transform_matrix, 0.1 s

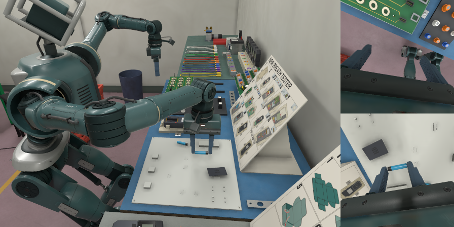R 521 -238 67, 1 -1 -100, -98 17 -1, 44. L 388 343 146, 0 0 -100, 0 -100 0, 110. Base. Camera 403 -881 567, 3 87 -49, 100 -6 -5
right matrix: -0.175 -0.985 0.005 0.521 -0.985 0.175 -0.006 -0.238 0.005 -0.006 -1.000 0.067; gripper: 0.044
left matrix: 1.000 0.001 0.001 0.388 0.001 -1.000 0.000 0.343 0.001 0.000 -1.000 0.146; gripper: 0.110
base: 0.000 0.000 0.000

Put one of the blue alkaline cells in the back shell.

right matrix: -0.174 -0.985 0.001 0.502 -0.985 0.174 0.002 -0.180 -0.002 -0.001 -1.000 0.069; gripper: 0.040
left matrix: 1.000 0.001 0.001 0.387 0.001 -1.000 0.000 0.343 0.001 0.000 -1.000 0.145
